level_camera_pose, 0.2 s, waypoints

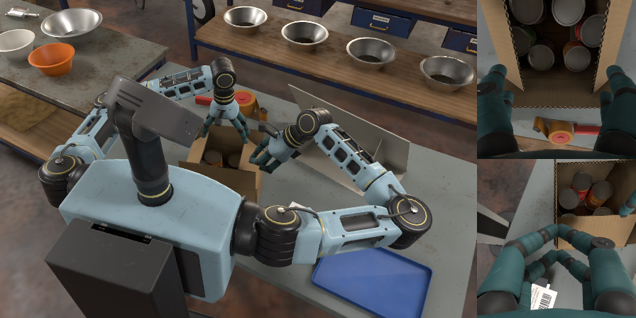R 45 829 760, -60 79 13, 20 0 98, 0, tips 19 -3 130, 19 6 131, -19 5 130, -19 -4 130. L -51 857 912, 0 100 0, -98 0 21, 112, tips 19 66 131, 19 -66 131, -19 -66 131, -19 67 131. Base. Camera 1839, -1 73 68, 100 1 0
R511707440440579513520500598000t500500500i500500500m500500500r500500500 L487714478500600500402500521112t500500500i500500500m500500500r500500500 B500500500

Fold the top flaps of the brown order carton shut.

R511709437440579513520500598000t499522486i500467477m500469478r500531477 L487722478500600500402500521111m500499500
